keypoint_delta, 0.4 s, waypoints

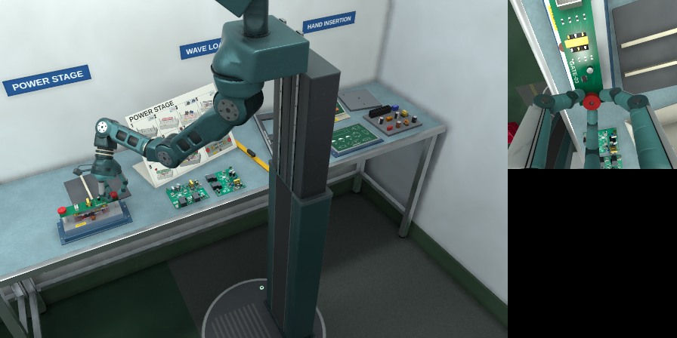R -512 1036 1164, 0 100 1, 24 -1 97, 27, tips 0 -23 152, 19 11 152, -19 11 152. Base. Camera 1145, 0 62 78, 100 1 0

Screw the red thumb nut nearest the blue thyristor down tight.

R500500500505500519495500479t500514494i483490491m518489491 B500500500
